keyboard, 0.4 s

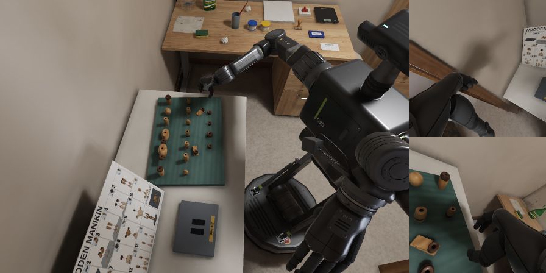R -5 971 924, -3 100 3, -68 -4 73, 45, tips 15 17 124, 23 77 125, 6 77 125, -10 40 66, -21 39 60. L 194 522 97, 0 100 0, 58 0 81, 96, tips 15 12 123, 21 -106 124, 4 -106 125, -13 -107 122, -28 -104 102. Base. Camera 1050, -1 83 55, 100 1 0

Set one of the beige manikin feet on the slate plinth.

R> a5 r3 s24
